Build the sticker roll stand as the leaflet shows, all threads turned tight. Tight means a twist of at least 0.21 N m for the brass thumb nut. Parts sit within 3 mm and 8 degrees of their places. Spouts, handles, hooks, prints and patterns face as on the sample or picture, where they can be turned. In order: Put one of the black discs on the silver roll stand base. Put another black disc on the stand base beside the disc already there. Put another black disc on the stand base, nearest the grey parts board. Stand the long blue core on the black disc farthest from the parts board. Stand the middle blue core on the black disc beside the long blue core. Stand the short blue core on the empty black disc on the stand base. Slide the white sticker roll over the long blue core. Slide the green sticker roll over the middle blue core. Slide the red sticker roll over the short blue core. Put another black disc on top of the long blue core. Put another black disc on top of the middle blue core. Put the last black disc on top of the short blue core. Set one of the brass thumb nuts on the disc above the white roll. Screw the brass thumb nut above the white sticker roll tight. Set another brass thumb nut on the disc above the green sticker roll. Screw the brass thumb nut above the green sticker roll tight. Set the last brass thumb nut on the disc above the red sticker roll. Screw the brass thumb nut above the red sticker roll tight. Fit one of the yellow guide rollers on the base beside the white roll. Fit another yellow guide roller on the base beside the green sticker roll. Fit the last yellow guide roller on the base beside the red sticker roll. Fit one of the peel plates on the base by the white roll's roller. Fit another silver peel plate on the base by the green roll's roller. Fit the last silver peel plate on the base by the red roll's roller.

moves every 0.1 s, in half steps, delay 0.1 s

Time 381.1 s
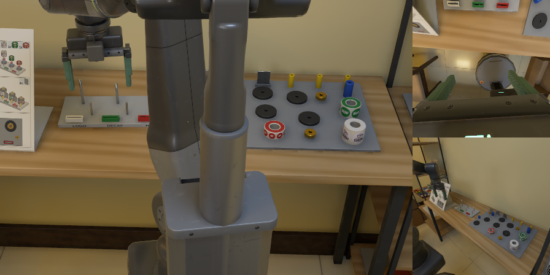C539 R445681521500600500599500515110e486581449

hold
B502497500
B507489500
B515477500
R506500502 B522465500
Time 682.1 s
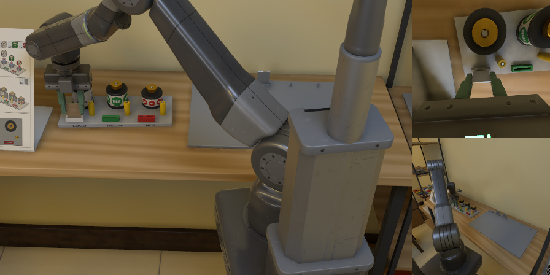C539 R415733568500600501600500503035e471619517

R500500498
hold
hold
R502500500500500500517
hold
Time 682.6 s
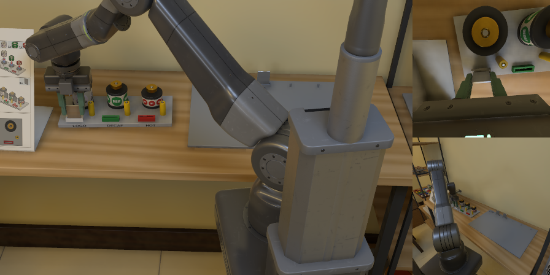C539 R415734568500600501600500503035e470619517

hold
hold
R502498498
hold
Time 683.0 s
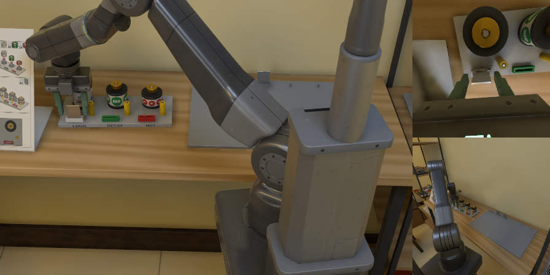C539 R415734568500600501600500503052e470620517

R502494498
R502488500
R502472500
R502448498
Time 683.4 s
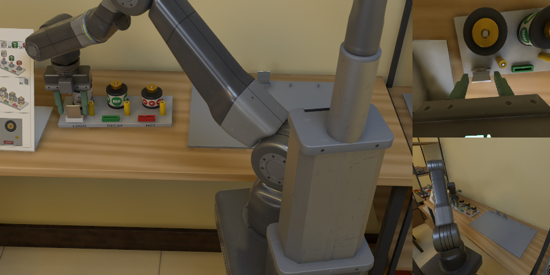C539 R415731568500600501600500503052e471618516

R508434500
R518432505
R543444517
R576462531
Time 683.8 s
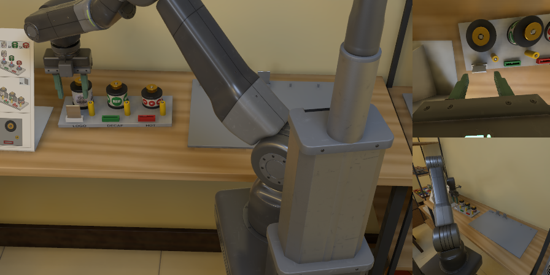C539 R419718569500600501600500504052e478611515

R602480542
R615490547500502500500
R619496549
R621498549500502500500
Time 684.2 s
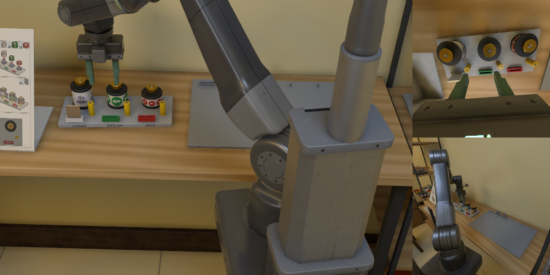C539 R442716579500600501600500503052e490604519

R621498549500502500500
R621498549500502498500
R621498549500502498500
R621498549
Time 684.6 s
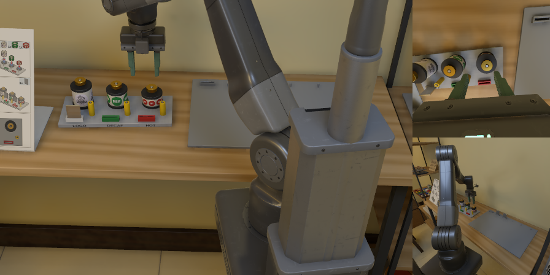C539 R468716590500600500600500501052e502601524

R621498549500502500500
R621498549
R621500549500504498500
R619500549
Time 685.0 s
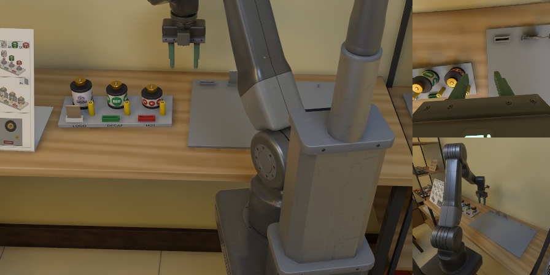C539 R493716601500600500600500500052e513600531

R619506549
R617514549
R602526542
R574538530
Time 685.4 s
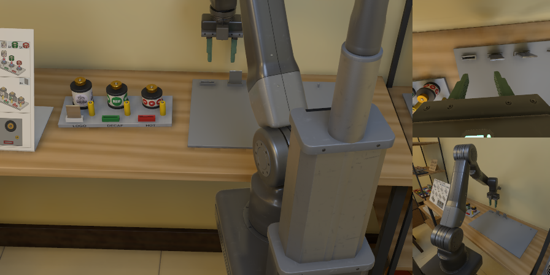C539 R517719611500600500600500499052e523603539

R545540517
R520528507
R506512500
R500504498
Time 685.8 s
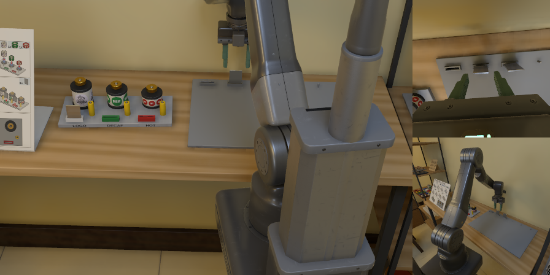C539 R523725614500600500600500499052e525606544

R500500498500502500500
hold
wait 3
R498500498
hold
